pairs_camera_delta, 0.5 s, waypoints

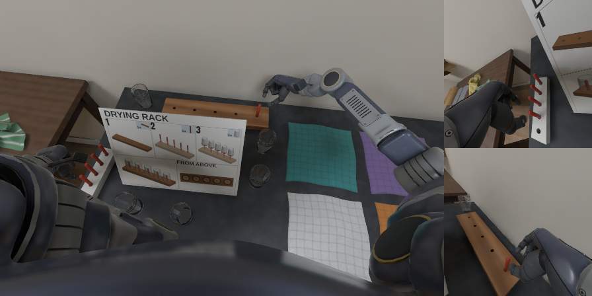R 169 -181 738, -44 46 77, -39 -87 29, 14, tips 15 26 124, 15 67 125, 6 43 74, -10 40 66, -22 39 59. L -453 67 606, -12 52 85, 42 80 -43, 14, tips 15 -27 124, 15 -68 126, 6 -44 74, -10 -40 66, -21 -39 60. Base. Head 6 64. Camera 726, 0 -43 -90

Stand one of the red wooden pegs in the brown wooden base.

R: position x=-10 y=-7 z=-15 rotation rx=+9.5 ry=+8.2 rz=-31.7 grip=+1 thumb thumb_x=+0 thumb_y=+0 thumb_z=+0 index index_x=+0 index_y=+0 index_z=+0 middle middle_x=+0 middle_y=+0 middle_z=+0 ring ring_x=+0 ring_y=+0 ring_z=+0 little little_x=+0 little_y=+0 little_z=+0 | L: position x=+0 y=+0 z=+0 grip=-1 thumb thumb_x=+0 thumb_y=+1 thumb_z=+0 index index_x=+0 index_y=-1 index_z=+0 middle middle_x=+0 middle_y=+0 middle_z=-1 ring ring_x=+0 ring_y=+0 ring_z=+0 little little_x=+0 little_y=+0 little_z=+0 | base forward=+0 left=+0 turn_left=+0.0 | head pan=+0.0 tilt=-0.1
